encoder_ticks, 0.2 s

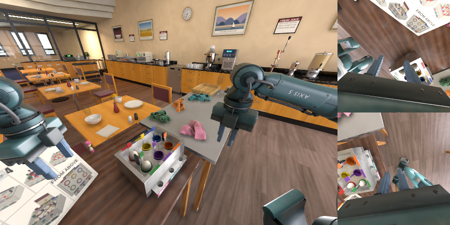R joints 116 76 -93 127 -71 104 -70, 322 -305 314, -1 1 -100, -84 -54 1, 22. L joints 104 51 -88 111 -74 95 -43, 409 191 303, -1 -8 -100, 97 -25 1, 56. Torso joints 430. Base. Camera 115 -30 583, 82 -29 -49, -33 -94 0
3365,2918,992,3493,1243,3231,1253,22,3236,2630,1049,3315,1208,3132,1563,56,430,0,0,2048

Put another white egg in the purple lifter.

3365,2917,992,3494,1243,3232,1254,22,3253,2751,1052,3355,1198,3179,1621,56,430,0,0,2048
